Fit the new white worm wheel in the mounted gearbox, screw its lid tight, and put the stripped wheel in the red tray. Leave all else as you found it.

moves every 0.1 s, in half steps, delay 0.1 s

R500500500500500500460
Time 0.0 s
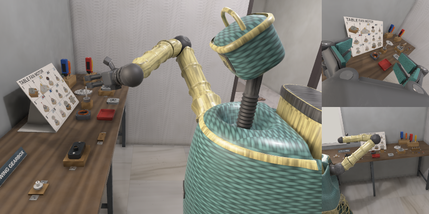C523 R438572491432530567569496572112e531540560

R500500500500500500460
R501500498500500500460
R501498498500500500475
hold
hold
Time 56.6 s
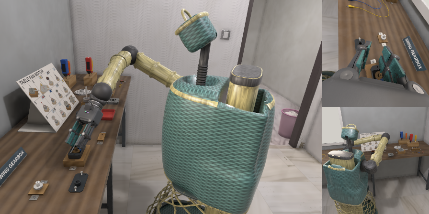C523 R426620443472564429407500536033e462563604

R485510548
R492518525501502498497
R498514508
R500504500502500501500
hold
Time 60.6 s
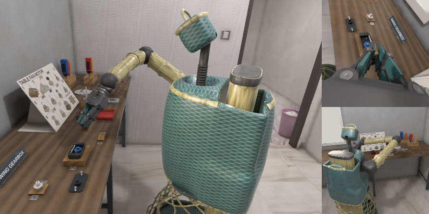C523 R423618483463564433412500548011e486567634

R505500607503518499500
R503500606502516501500
R505500607500516500500e590520565
R505500607501516498500e590522559
R506504605503516499500e592520555
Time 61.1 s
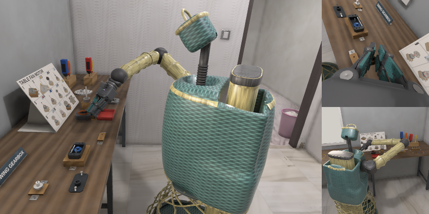C523 R425618512453564439421500562011e511571652

R506506605502516501500e593522549
R506510605500516500500e595526545
R506514605500516500500e594530541
R505518602500516500500e591532536
R505520601501514498500e584532527
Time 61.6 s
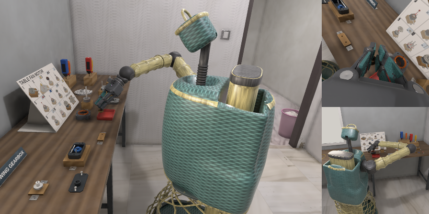C523 R427622541444564447431500573011e536579664

R505520596503514499500e579532523
R504520585502512501500
R503516562500510500500
R503510541
R502506520503504499500
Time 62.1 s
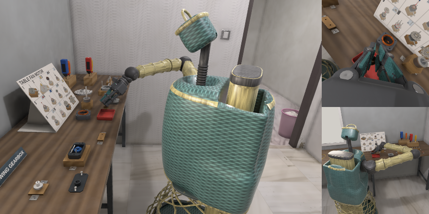C523 R428626562440564453438500579011e553586668

R500502506
R498500499500500500500
hold
hold
hold
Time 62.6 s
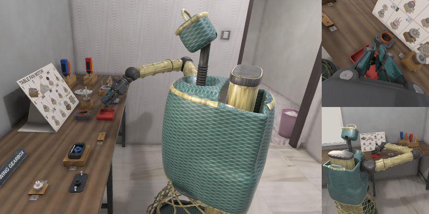C523 R428627563439564453439500579011e554586669

hold
R499498497
R497498497
hold
R501500498
hold
R500500500
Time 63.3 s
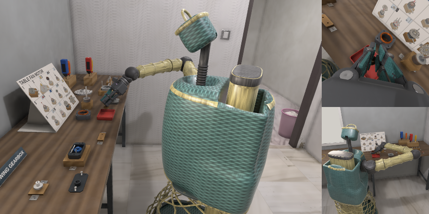C523 R428626562439564453439500579011e553585668

R501510498
R502526494
R502538494
R502538494
R501530496
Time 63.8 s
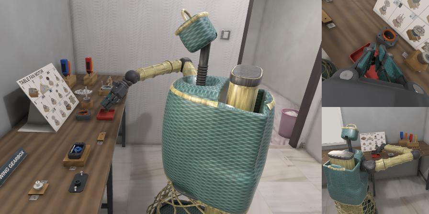C523 R428634561439564453439500579011e553588669

R501524498
R500516500
R500506500
hold
hold
R501500498500500500519
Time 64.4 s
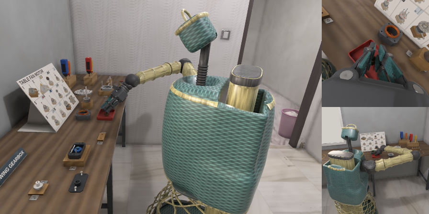C523 R428637561439564453439500579011e552589669

hold
hold
hold
hold
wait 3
R499490497
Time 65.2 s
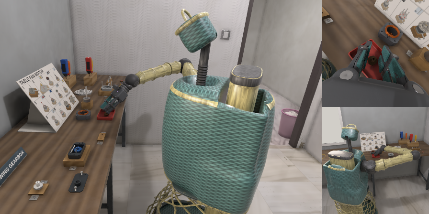C523 R429637561439564453439500579030e552589669

R499472496
R498456480
R495446458e467472491
R489442436e444462484
R487442418500496500500e429456479
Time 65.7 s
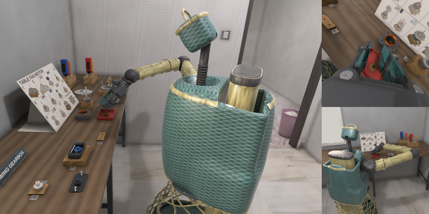C523 R427626553439564453439500579030e545582667

R486448407499490502500e421456472
R483456402499486502500e416460468
R485462398499486502500e411462463
R485466396497484501500e412464459
R485466396497484501500e414464453
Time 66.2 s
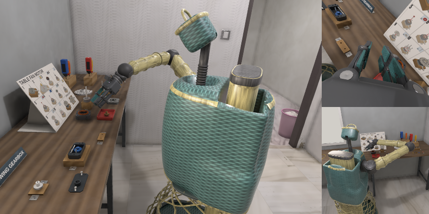C523 R423613526445564446430500571030e522571657

R485468398497484501500e417470452
R485470396499484502500e416472448
R485474398499484502500e417474444
R485480396497484501500e417478437
R484486394498486499500e417482433
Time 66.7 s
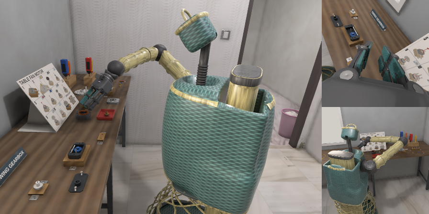C523 R419606498453563438420500560030e498562642

R484500394500488500500e418486429
R484514394500488500500e418492427
R486530401500490500500e423498427
R485548409500494500500e427506428
R487556412502496501500e429514427
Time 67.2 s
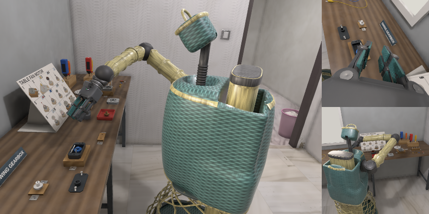C523 R414612470460564434415500552030e476560621

R485552409502496501500
R485544403500494500500
R484534400500492500500
R484528400500492500500
R485522398500492500500
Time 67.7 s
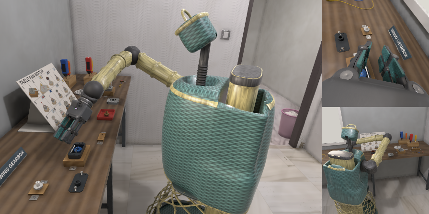C523 R410622443465564432411500546030e459564597

R483518396500492500500
R483514396499492502500
R484512400499492502500e461522412
R483510408500492500500
R486510426500494500500
